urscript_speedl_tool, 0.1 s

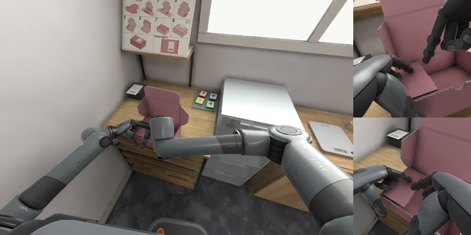R -139 508 357, -47 88 -7, 13 15 98, 71, tips 17 -13 122, 29 105 124, 6 44 75, -13 40 67. L -193 566 414, 51 85 11, -29 30 -91, 70, tips 17 13 122, 29 -105 123, 6 -43 74, -13 -40 67. Base. Camera 1376, 0 73 68, 100 0 0

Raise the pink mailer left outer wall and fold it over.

speedl(in_tool([0.007, 0.046, 0.087, -0.04, 0.01, 0.08]), a=5) # right
rq_move(68) # right
set_thumb([0.000, 0.000, 0.000]) # right
set_index([0.000, 0.000, 0.000]) # right
set_middle([0.000, 0.000, 0.000]) # right
set_ring([0.000, 0.000, 0.000]) # right
speedl(in_tool([0.000, 0.000, 0.000, 0.00, 0.00, 0.00]), a=5) # left
rq_move(74) # left
set_thumb([0.000, 0.000, 0.000]) # left
set_index([0.000, 0.015, 0.009]) # left
set_middle([0.000, 0.000, 0.000]) # left
set_ring([0.000, 0.000, 0.000]) # left
set_base([0.000, 0.000, 0.00])
